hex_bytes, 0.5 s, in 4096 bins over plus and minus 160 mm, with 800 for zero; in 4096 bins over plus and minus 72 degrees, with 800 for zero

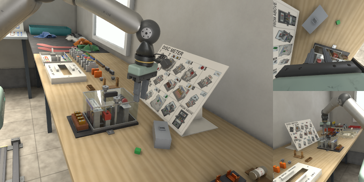R 41 283 640, -1 100 0, -62 -1 -78, 29. Base. Camera 414, 4 38 92, 99 -10 0

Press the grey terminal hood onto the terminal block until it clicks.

C007CEA2D80180B4D1BBF800800800
